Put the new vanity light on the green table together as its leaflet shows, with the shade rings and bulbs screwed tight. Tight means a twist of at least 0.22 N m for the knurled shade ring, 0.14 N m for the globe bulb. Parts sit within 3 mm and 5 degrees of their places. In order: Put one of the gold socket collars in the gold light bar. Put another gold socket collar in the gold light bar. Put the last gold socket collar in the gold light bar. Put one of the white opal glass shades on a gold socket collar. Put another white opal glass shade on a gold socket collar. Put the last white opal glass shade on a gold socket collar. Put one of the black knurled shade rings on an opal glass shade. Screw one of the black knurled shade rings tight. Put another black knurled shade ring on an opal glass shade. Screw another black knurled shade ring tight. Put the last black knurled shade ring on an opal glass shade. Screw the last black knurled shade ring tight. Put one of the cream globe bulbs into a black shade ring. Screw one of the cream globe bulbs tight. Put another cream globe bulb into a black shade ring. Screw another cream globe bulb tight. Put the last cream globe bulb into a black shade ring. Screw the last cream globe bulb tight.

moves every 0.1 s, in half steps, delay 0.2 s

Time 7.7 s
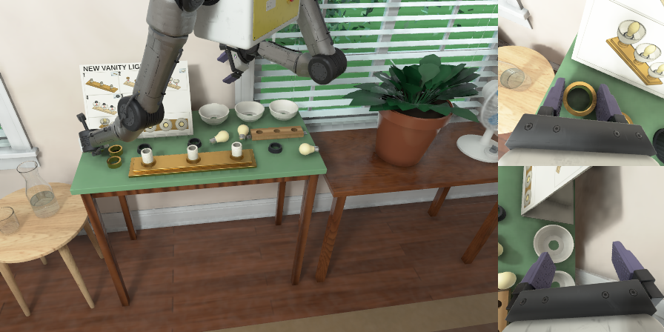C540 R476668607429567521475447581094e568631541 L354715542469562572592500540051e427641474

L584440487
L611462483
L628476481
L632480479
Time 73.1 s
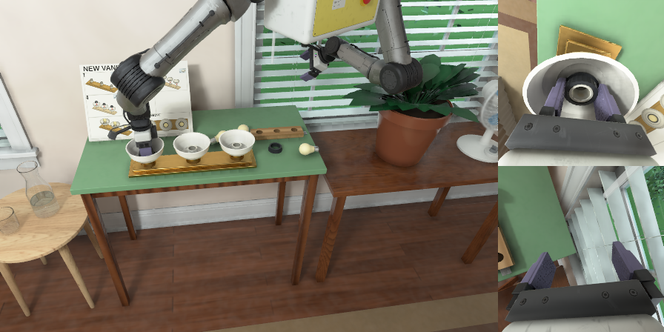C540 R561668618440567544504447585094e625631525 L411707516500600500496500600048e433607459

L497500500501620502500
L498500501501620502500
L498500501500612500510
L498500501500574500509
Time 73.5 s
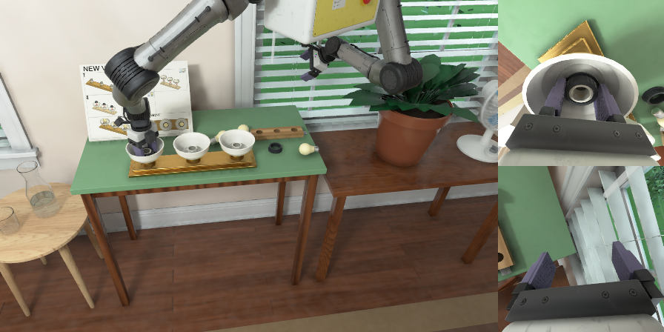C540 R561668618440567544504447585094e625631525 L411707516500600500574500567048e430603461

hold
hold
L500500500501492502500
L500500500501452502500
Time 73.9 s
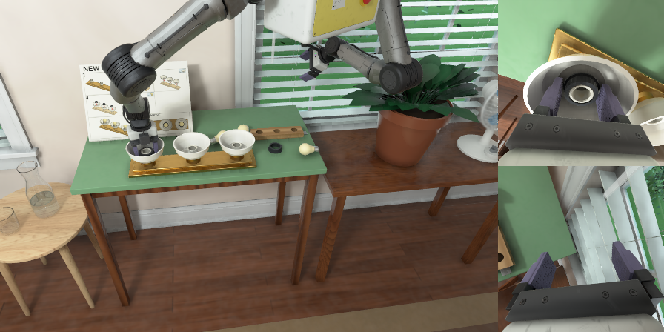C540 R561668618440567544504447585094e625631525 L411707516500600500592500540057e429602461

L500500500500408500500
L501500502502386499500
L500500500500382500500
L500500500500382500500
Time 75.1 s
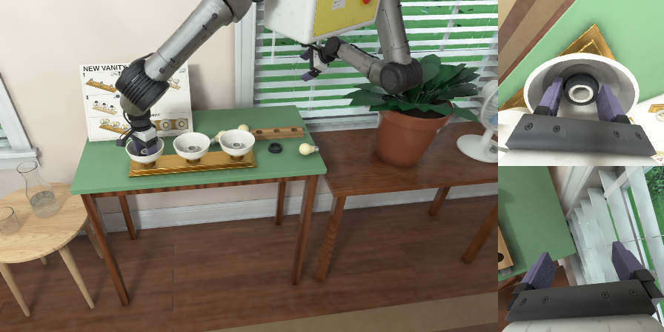C540 R561668618440567544504447585094e625631525 L411707516500600500411500546057e438611457

L500502500500382500500
L502500499501382502500
L500500500500390500485
L500500500500430500500
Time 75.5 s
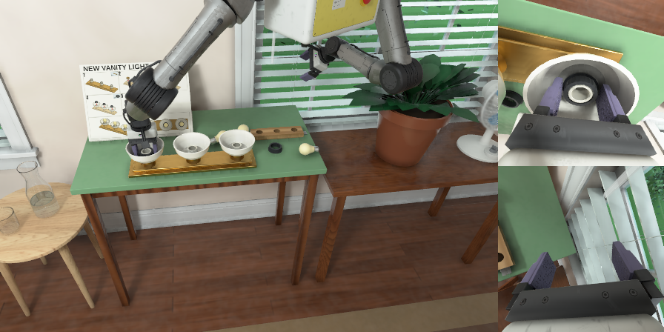C540 R561668618440567544504447585094e625631525 L411707516499600500407499463057e443616455

L500500500500472500500
hold
hold
hold
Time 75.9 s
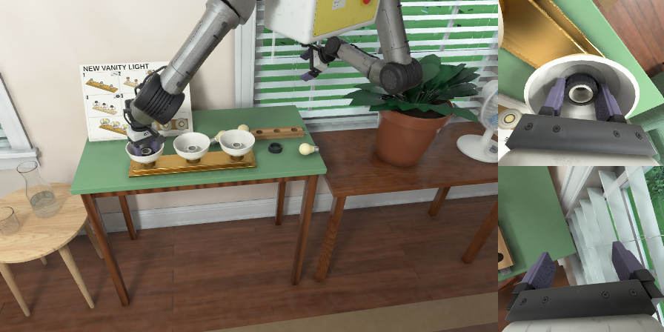C540 R561668618440567544504447585094e625631525 L411707516500600500423500436049e446618455

hold
L500500500500500500490
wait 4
L500500500500548500500
L500500500500596500500
L500500500500618500500
L500500500500618500500
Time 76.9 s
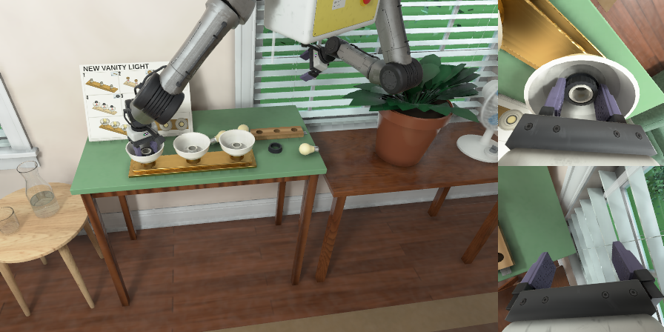C540 R561668618440567544504447585094e625631525 L411707516500600500411500454049e443616456

L500500500500618500500
L500500500498618501500
L500500500498620501500
L500500500500618500500
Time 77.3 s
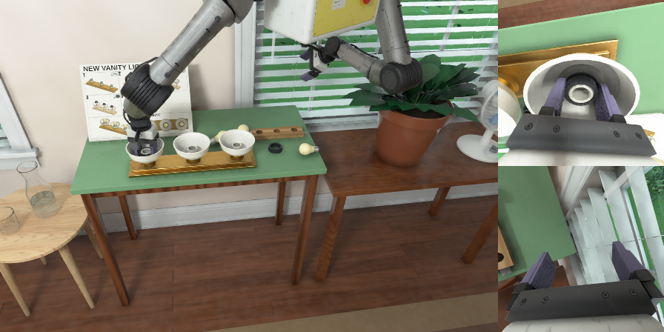C540 R561668618440567544504447585094e625631525 L411707516500600500407500537049e438611457

L500500500500618500500
L500500500498618501500
L500500500498620501500
L500500500498620501500
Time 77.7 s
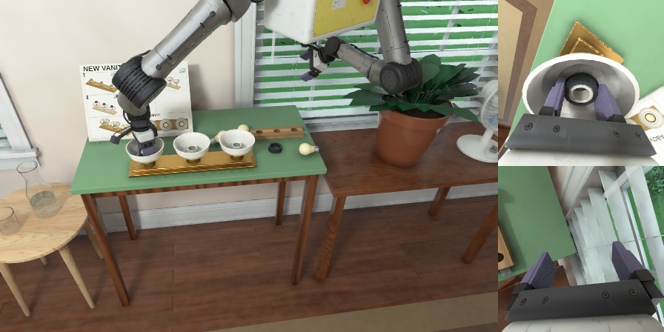C540 R561668618440567544504447585094e625631525 L411707516500600500467500594049e434607459

L500500500498618501500
L500500500498618501500
L500500500498618501500
L500500500498612501510
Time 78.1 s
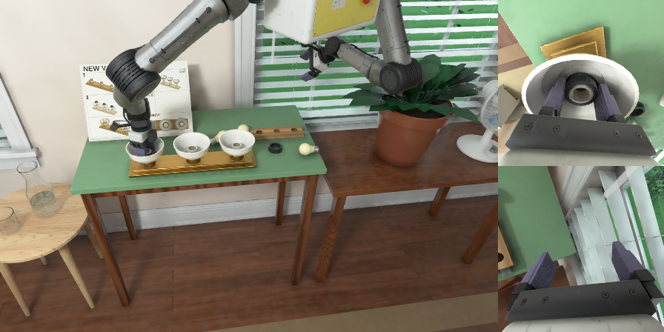C540 R561668618440567544504447585094e625631525 L411707516500600500549500587049e430604461

L500500500498572501508
L500500500498528501500
hold
L497500500500492500500
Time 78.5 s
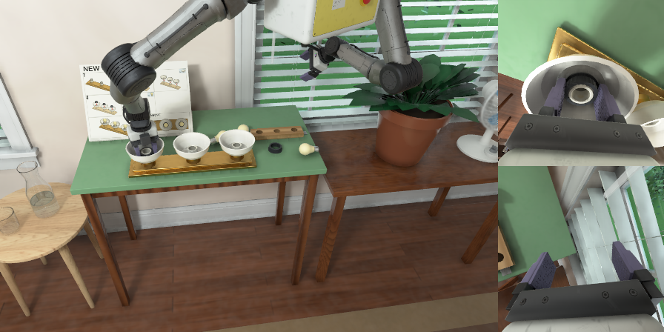C540 R561668618440567544504447585094e625631525 L411707516500600500591500540056e429602462

L498500501500454500500
L500500500500412500500
L502500499500388500500
L500500497500384500500
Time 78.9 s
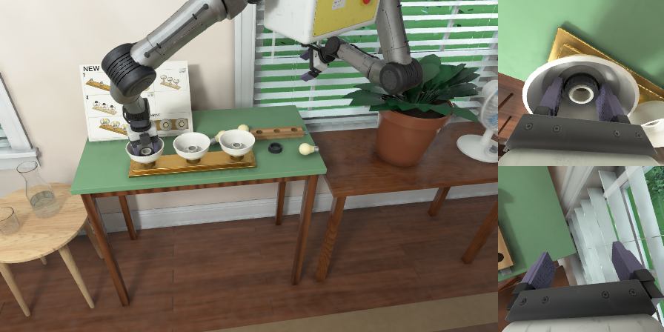C540 R561668618440567544504447585094e625631525 L411707516500600500581500559057e430603461

L500500500500384500500
L501500502501384502500
L500500500500384500500e522520489
L500500500500386500500
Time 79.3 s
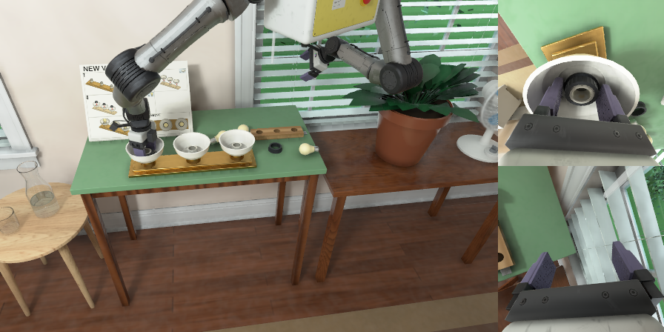C540 R561668618440567544504447585094e625631525 L411707516500600500511500599057e432606459

L500502500500386500500
L501502502500386500500
L499500498500384500500
L500500500500384500500
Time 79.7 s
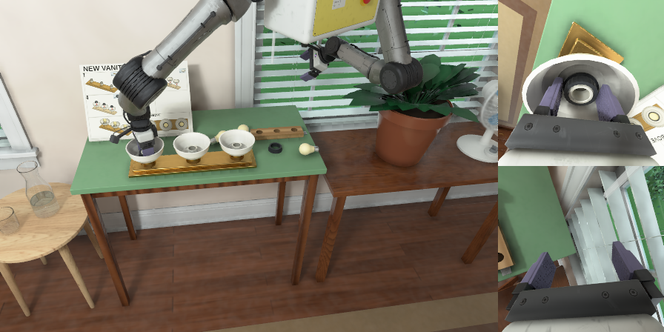C540 R561668618440567544504447585094e625631525 L411707516500600500434500575057e437610457

L500500500500386500500
L500500500500386500500
L500500500501384502500
L500500500500392500486
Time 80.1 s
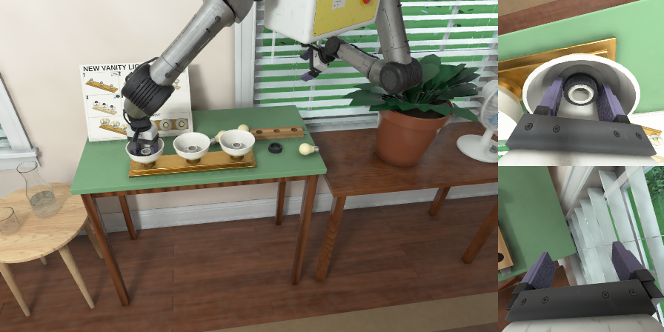C540 R561668618440567544504447585094e625631525 L411707516500600500400500502057e442614456

L500500500500432500500
L500500500500474500500
hold
hold
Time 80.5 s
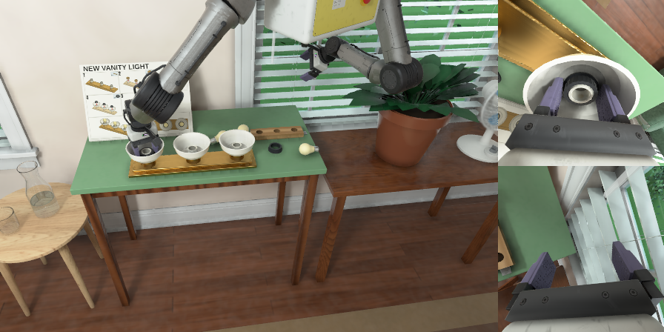C540 R561668618440567544504447585094e625631525 L411707516500600500417500444050e446618456

hold
L500500500500500500492
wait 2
L500500500500544500500
L500500500500590500500
L500500500500612500500
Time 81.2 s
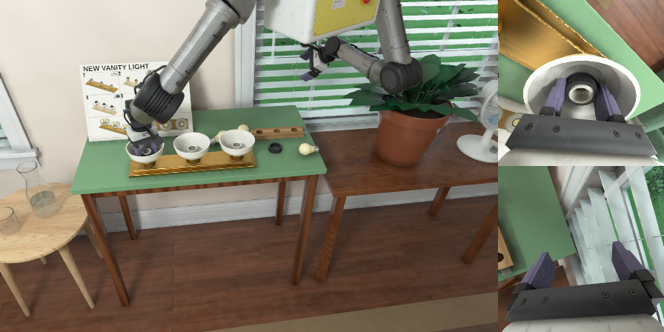C540 R561668618440567544504447585094e625631525 L411707516500600500416500446049e445617456

L500500500500612500500
L500500500500612500500
L500500500498612501500
L500500500498612501500
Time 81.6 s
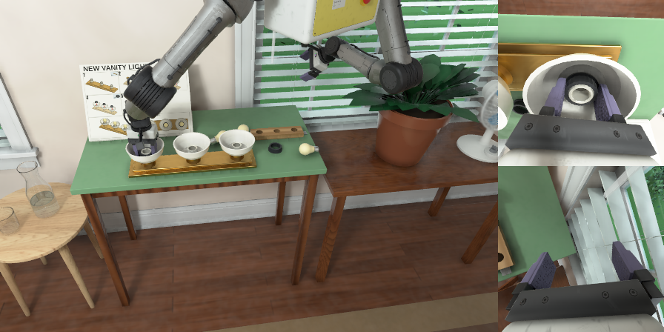C540 R561668618440567544504447585094e625631525 L411707516500600500402500521049e439612457

L500500500498612501500
L500500500500612500500
L500500500500612500500
L500500500498612501500
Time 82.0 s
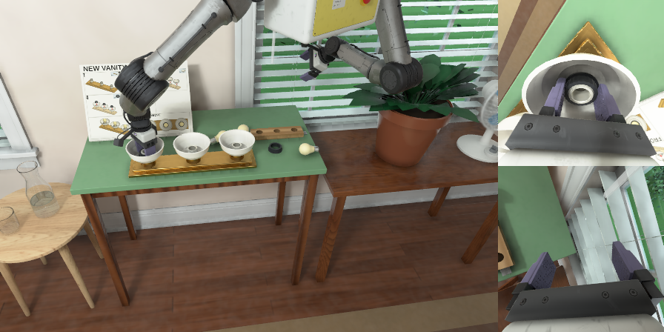C540 R561668618440567544504447585094e625631525 L411708516500600500448500585049e435608458

L500500500498612501500
L500500500498612501500
L500500500498612501500
L500500500498612501500
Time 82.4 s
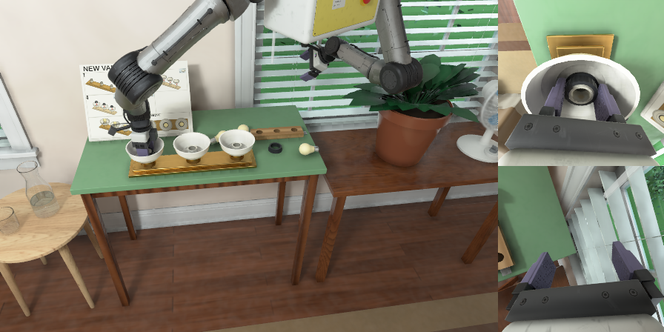C540 R561668618440567544504447585094e625631525 L411708516500600500526500597049e432605460

L500500500498604501500
L500500500498568501500
L498500501500530500500
hold
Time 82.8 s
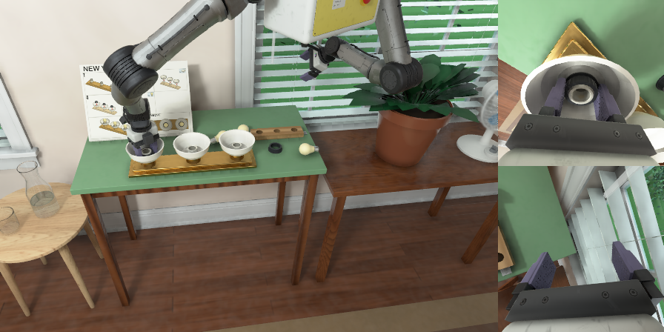C540 R561668618440567544504447585094e625631525 L411708516500600500584500554050e429603462

hold
L500500500500504500510
L500500500500504500508
hold
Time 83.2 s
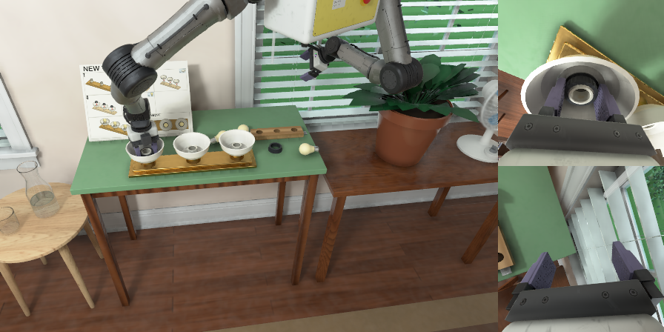C540 R561668618440567544504447585094e625631525 L411708516500600500587500550049e429603462

hold
L499496498
L499478498
L500454500
